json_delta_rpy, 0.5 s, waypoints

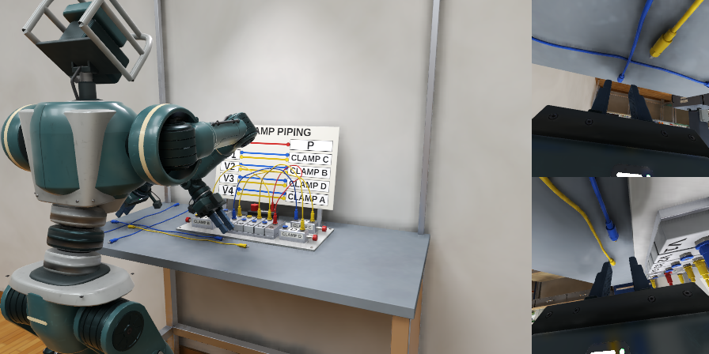R 434 -125 48, 0 -68 -74, 100 0 0, 30. L 436 331 47, -2 68 -73, -100 -3 0, 30. Base. Camera -666 -790 462, 89 42 -19, 43 -90 -1

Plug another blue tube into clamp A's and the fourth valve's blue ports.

{"right": {"position": {"x": -0.4, "y": -0.1, "z": 0.3}}, "left": {"position": {"x": -0.4, "y": -0.2, "z": 0.4}}, "base": {"forward": -0.8, "left": 33.3, "turn_left": 0.0}}
